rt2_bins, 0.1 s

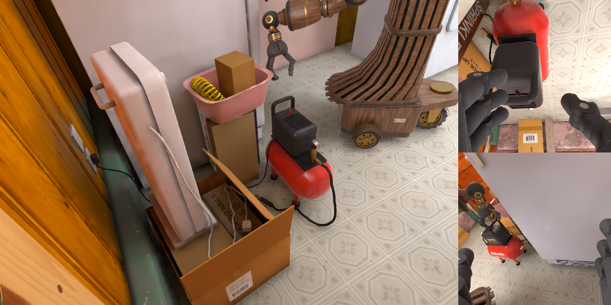R 535 -356 679, 33 91 -24, 83 -40 -39, 126, tips 0 -75 145, 23 74 147, 0 74 147, -23 74 147. L 432 304 492, -25 43 -87, -89 -45 3, 55, tips 0 37 145, 23 -36 147, 0 -36 147, -23 -35 147. Camera 323 1490 1099, 25 -71 -66, -97 -23 -13

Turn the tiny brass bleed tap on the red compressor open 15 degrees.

0 128 128 127 128 128 128 0 128 128 128 128 128 128 128 128 128 128 128 128 128 128 127 128 128 128 143 128 128 128 128 128 128 128 128 128 128 128 128
